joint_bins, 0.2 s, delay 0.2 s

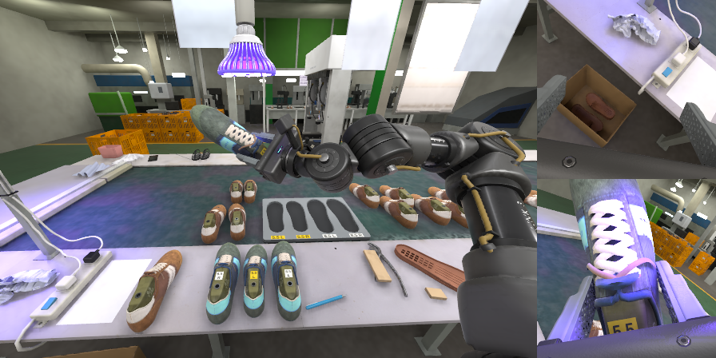R joints 120 53 -88 137 -43 -47 -82, 554 -171 450, 90 43 0, 33 -69 64, 56. L joints 45 105 -21 140 -65 -15 -35, 428 512 272, 77 11 -62, 18 -98 6, 110. Torso joints 685. Base. Head -24 26. Camera 135 -37 577, 82 -36 -44, -41 -91 0

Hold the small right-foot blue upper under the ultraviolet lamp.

133 128 126 126 129 132 79 109 129 128 126 129 129 127 128 255 130 128 128 128 128 128
